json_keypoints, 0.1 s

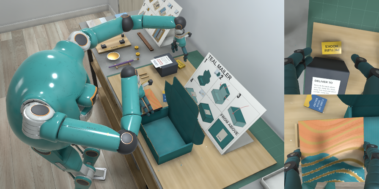R 393 94 124, 24 19 -95, 54 -84 -2, 126, tips 0 -77 144, 12 76 145, -12 76 145. L 566 526 104, 11 10 -99, 60 -80 -1, 90, tips 0 54 145, 12 -53 147, -12 -53 147. Base. Camera 494 -737 1091, -9 67 -74, 99 13 0
{"right": {"points": [363.7, 71.4, 238.5, 353.3, 154.9, 126.1, 432.6, 32.3, 122.6], "thumb": [0.0, -77.1, 144.3], "index": [11.5, 75.5, 145.2], "middle": [-11.5, 76.3, 144.9]}, "left": {"points": [552.6, 513.3, 222.6, 599.3, 481.6, 103.3, 533.4, 569.5, 104.8], "thumb": [0.0, 54.2, 145.2], "index": [11.5, -52.7, 147.1], "middle": [-11.5, -52.7, 147.1]}, "base": [0.0, 0.0, 0.000]}

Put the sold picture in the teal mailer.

{"right": {"points": [390.2, 28.8, 237.7, 382.1, 109.2, 124.4, 457.6, -10.0, 122.2], "thumb": [0.0, -47.2, 152.3], "index": [11.5, 53.5, 152.2], "middle": [-11.5, 53.2, 151.9]}, "left": {"points": [552.5, 513.2, 222.0, 599.2, 481.5, 102.7, 533.2, 569.4, 104.2], "thumb": [0.0, 53.6, 146.0], "index": [11.5, -53.0, 147.1], "middle": [-11.5, -53.0, 147.1]}, "base": [-0.3, 0.1, 0.000]}
